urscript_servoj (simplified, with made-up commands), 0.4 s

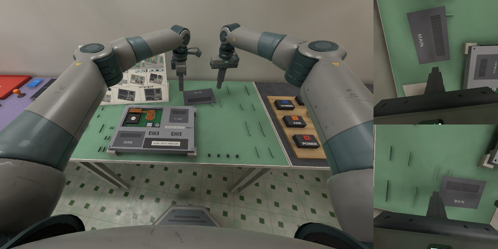R joints 93 16 -99 51 -83 85 28, 792 -164 77, 0 0 -100, -12 99 0, 0. L joints 90 8 -92 53 91 -89 -38, 765 51 75, 0 1 -100, -99 -11 0, 0. Torso joints 613. Base. Camera 133 2 549, 62 2 -79, 3 -100 0
right: servoj([1.6225, 0.2803, -1.7283, 0.8913, -1.4465, 1.4862, 0.4830])
right: rq_move(255)
left: servoj([1.5763, 0.1329, -1.6128, 0.9188, 1.5939, -1.5466, -0.6719])
left: rq_move(255)
set_torso([0.613])
set_base([0.000, 0.000, 0.0000])

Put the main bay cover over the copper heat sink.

right: servoj([1.5627, 0.2608, -1.7402, 0.8597, -1.4687, 1.4311, 0.4736])
left: servoj([1.5206, 0.1431, -1.6543, 0.9168, 1.5811, -1.4613, -0.6718])
set_torso([0.611])
set_base([0.000, 0.000, 0.0002])
